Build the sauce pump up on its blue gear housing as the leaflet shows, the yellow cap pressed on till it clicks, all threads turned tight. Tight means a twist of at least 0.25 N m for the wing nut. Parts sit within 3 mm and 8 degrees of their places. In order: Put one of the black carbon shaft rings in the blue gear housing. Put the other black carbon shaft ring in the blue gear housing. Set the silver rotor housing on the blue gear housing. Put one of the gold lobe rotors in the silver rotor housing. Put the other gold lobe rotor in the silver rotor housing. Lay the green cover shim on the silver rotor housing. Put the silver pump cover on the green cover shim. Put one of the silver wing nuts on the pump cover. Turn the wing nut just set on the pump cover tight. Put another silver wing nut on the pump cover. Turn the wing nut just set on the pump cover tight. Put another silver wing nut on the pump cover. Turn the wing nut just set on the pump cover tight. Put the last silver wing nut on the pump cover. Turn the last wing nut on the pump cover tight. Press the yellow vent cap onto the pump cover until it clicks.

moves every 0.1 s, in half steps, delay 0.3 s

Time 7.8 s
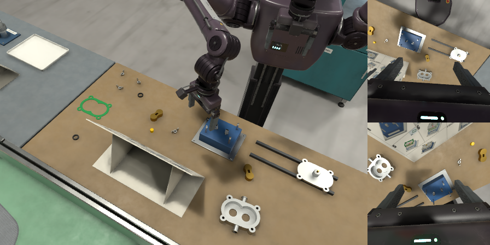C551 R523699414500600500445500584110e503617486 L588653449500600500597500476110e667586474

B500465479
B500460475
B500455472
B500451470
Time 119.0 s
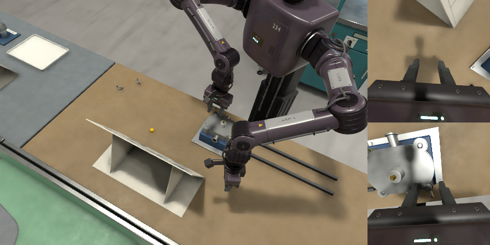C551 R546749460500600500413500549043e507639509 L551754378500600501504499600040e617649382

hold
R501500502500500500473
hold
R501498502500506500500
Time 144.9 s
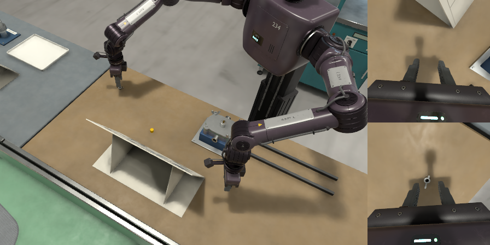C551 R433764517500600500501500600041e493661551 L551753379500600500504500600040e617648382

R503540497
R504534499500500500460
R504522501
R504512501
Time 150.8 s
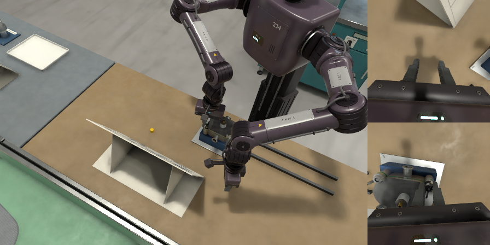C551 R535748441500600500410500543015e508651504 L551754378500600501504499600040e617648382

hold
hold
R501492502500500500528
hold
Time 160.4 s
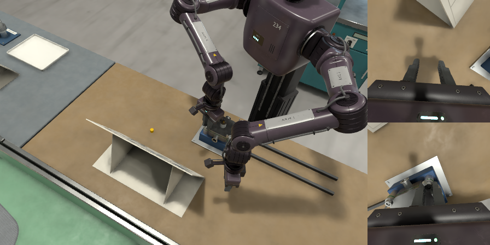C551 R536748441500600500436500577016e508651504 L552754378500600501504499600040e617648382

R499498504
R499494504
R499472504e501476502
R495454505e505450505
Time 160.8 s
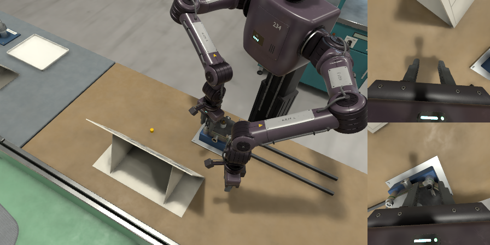C551 R536748441500600500437500577041e508651504 L552754378500600501504499600040e617648382

R470458511500498500500e498454516
R442474515500496500500
R412498517498494499500
R393520520500494500500
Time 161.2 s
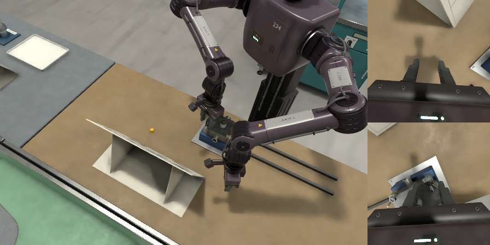C551 R533741442500600500436500577041e508643506 L552754378500600501504499600040e617648382

R386534523500494500500
R390542522500492500500
R394546523500492500500
R397548522500494500500
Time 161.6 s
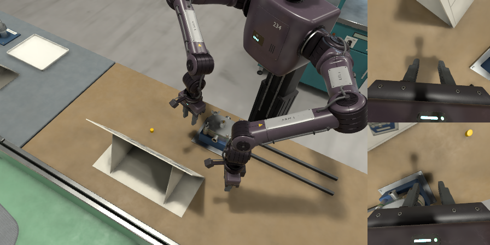C551 R511744446500600500433500574041e503644513 L551754379500600501504499600040e617648382

R401552521499496502500
R410552519499496502500
R432546515498496499500
R458536509498496501500e505538489
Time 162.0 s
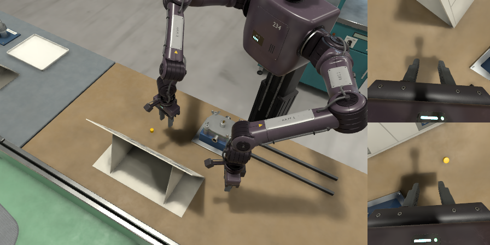C551 R488756450500600501430500571041e501650515 L552754378500600501504499600040e617648382

R481518507499498502500e503528490
hold
R501498502
hold
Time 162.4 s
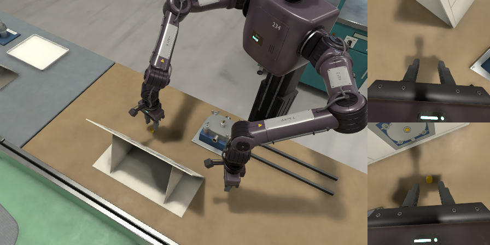C551 R477764451501600500428500569041e501657513 L551754378500600501504499600040e617648382

hold
R501514504
R501530502
R503534503
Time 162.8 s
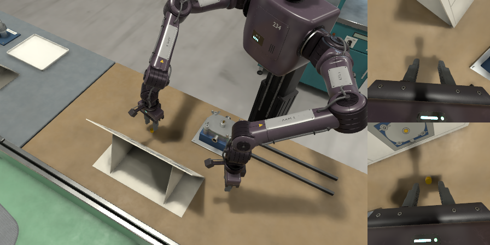C551 R477764451500600500428500569041e502657513 L552754378500600501504499600040e617648382

R503528503500500500460
R501520504
R501510504
hold
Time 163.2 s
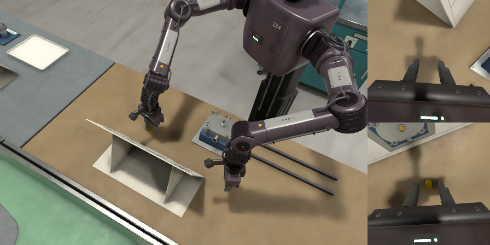C551 R477771451500600501428500569041e503662511 L551754378500600501504499600040e617648382

hold
R501500504
hold
hold
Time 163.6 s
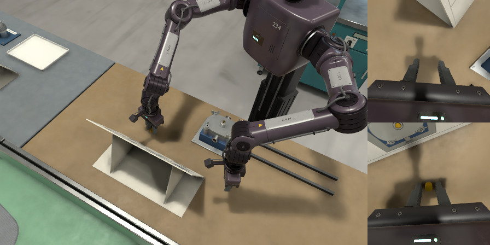C551 R477772451500600500428500569016e503663511 L552754378500600501504499600040e617648382

R510474503
R520446501498502501500
R546428498498506501500
R578428496501508498500
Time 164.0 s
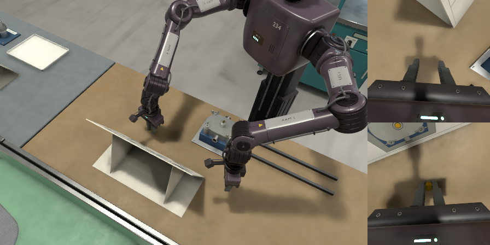C551 R478769451500600500428500569015e502662511 L551754378500600501504499600040e617648382

R595430493502508499500
R602436493502510499500
R606442490501510498500
R608448490501510498500
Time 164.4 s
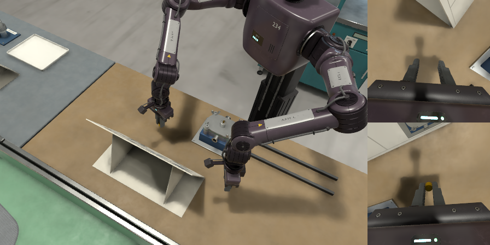C551 R492755450500600500431500573015e500652517 L552753379500600501504499600040e617648382

R610450491500512500500e517472476
R612456491500512500500e524468467
R614458492501510498500e529470460
R614464492501510498500e535470456
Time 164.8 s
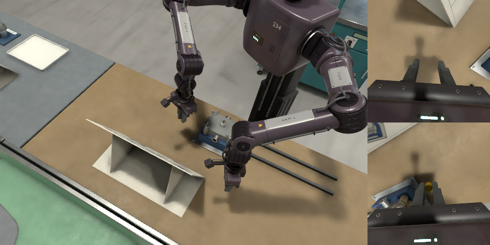C551 R518742446500600500439500579015e502646515 L551754378500600501504499600040e617648382

R610474491501512498500e535482454
R602486491501512498500
R576502494500508500500
R548516499500504500500
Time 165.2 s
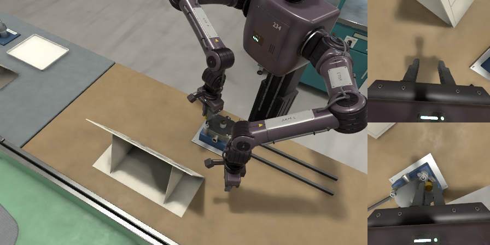C551 R543735444501600500446500584015e509640506 L552754378500600501504499600040e617648382

R522514502
hold
hold
hold
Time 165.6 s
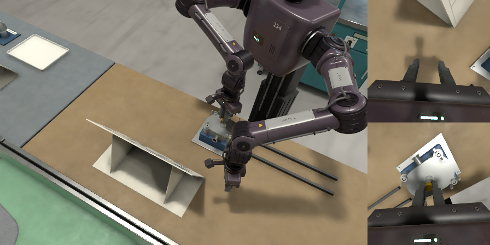C551 R552738443501600501448500586015e513642500 L552754378500600501504499600040e617648382

R503502505
R502506507
R502508509
R502506509
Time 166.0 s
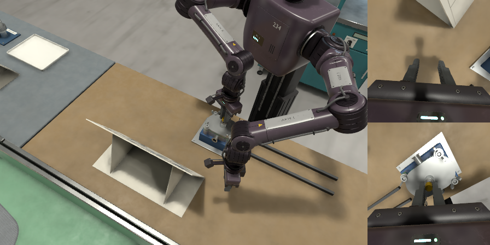C551 R552738443501600501448500585015e513642500 L552754378500600501504499600040e617648382

R502508507
R501512504
R501514502
R501514502
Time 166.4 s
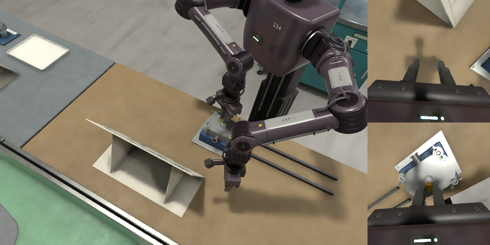C551 R553740444501600501448500585015e512643500 L552754378500600501504499600040e617648382

R501512502
R501514504
R501514504
R501514504500500500500
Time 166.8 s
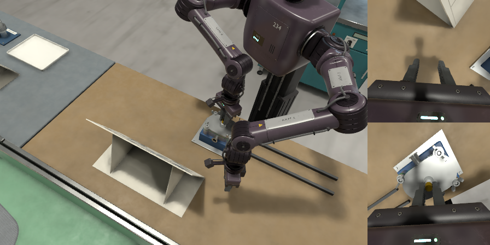C551 R553742444500600500448500586015e513645499 L552753379500600500504500600040e617648382

hold
hold
R501504504
R501494504
R501492504
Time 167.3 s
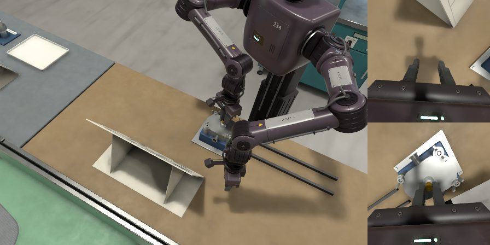C551 R553742444500600500448500586015e512645499 L552754379500600501504499600040e617648382

hold
hold
hold
R501492504500500500515
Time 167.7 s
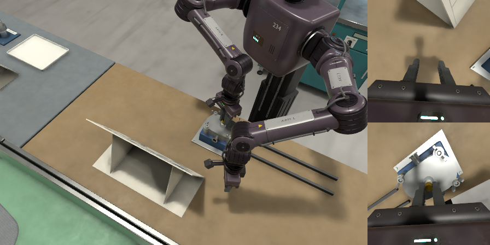C551 R553742444501600500448500586015e512645499 L551754378500600501504499600040e617648382

hold
hold
hold
hold
hold
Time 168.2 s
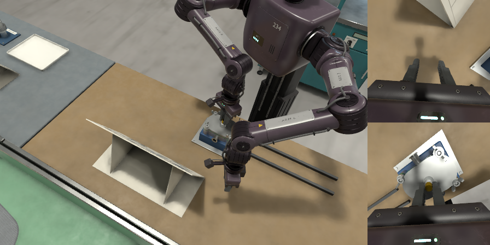C551 R553741444500600500448500586030e512644500 L552753378500600501504499600040e617648382

R499498502
R499488502
R498476508500500500540e503474505
R493472525e495468517
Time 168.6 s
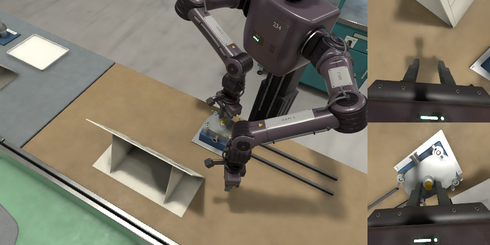C551 R553741444500600500448500586030e512644500 L552754378500600501504499600040e617648382

R488472542
R481476561
R475480576
R469484591
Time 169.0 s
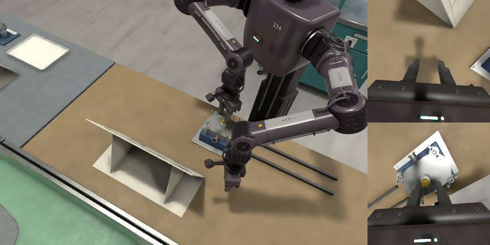C551 R551736448500600500448500586041e510639504 L552754378500600501504499600040e617648382

R466486601500500500500
R467490599e467488590
R470492593
R476494579
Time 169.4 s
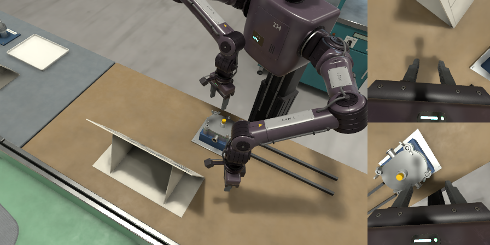C551 R543732470500600500448501586070e501636521 L551754378500600501504499600040e617648382

R481496563
R483498545
R489498532
R495498517
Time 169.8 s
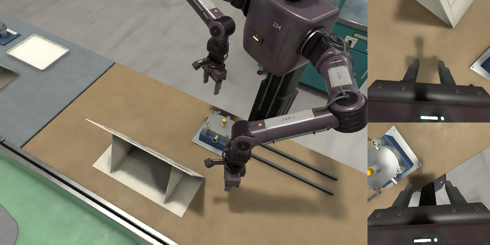C551 R539731484501600500448501586070e497635539 L552753379500600501504499600040e617648382

hold
hold
hold
hold
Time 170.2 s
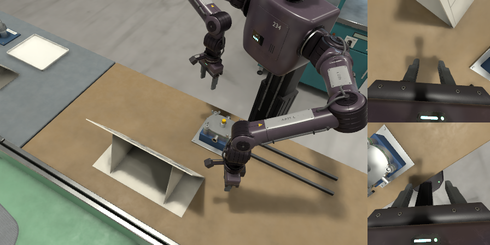C551 R537731488500600500448500586070e497635544 L551754379500600501504499600040e617648382

hold
hold
hold
hold
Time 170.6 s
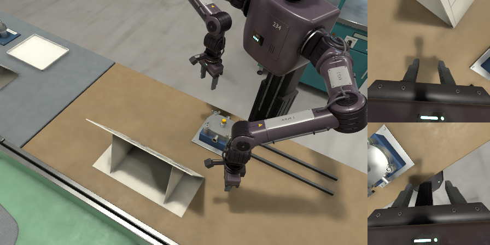C551 R537731488500600500448500586070e497635543 L552754378500600501504499600040e617648382

hold
hold
hold
hold
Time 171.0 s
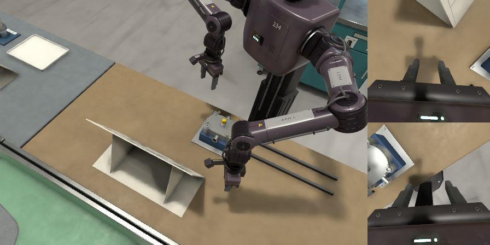C551 R537731488500600500448500586070e497635543 L552754378500600501504499600040e617648382

done
